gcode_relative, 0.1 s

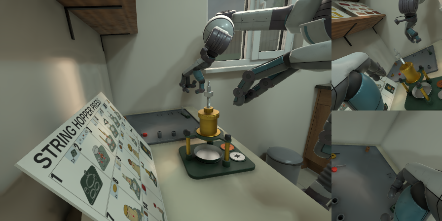R 593 -295 193, 0 0 -100, 66 -75 0, 21, tips 24 28 135, 26 83 134, 8 54 92. L 536 192 235, 26 -36 -89, -51 73 -45, 119, tips 21 14 152, 30 -130 154, 6 -130 154. Base. Camera 742 435 344, -1 -95 -30, -100 4 -7

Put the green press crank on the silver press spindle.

T1 G91 G1 X0.0 Y-19.7 Z-13.6 A0.1 B0.1 C-2.9 S20.7
T1 M100 (thumb) 0.1 3.1 -0.3
